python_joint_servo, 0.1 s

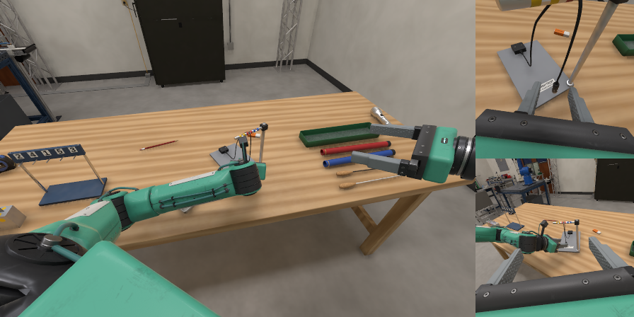R joints 44 23 -22 117 -95 71 -17, 549 -30 358, 20 94 -26, 98 -20 0, 110. L joints 34 40 -48 119 -2 -92 -109, 624 265 98, 76 32 -56, 38 -92 -1, 46. Torso joints 622. Camera 129 40 619, 65 35 -67, 47 -88 0
right.servo_j([0.776, 0.404, -0.376, 2.047, -1.663, 1.243, -0.305])
right.gripper.move(0.110)
left.servo_j([0.587, 0.691, -0.846, 2.072, -0.032, -1.599, -1.907])
left.gripper.move(0.046)
torso.move(0.622)

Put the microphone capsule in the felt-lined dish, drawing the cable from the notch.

left.servo_j([0.596, 0.684, -0.847, 2.011, -0.030, -1.544, -1.908])
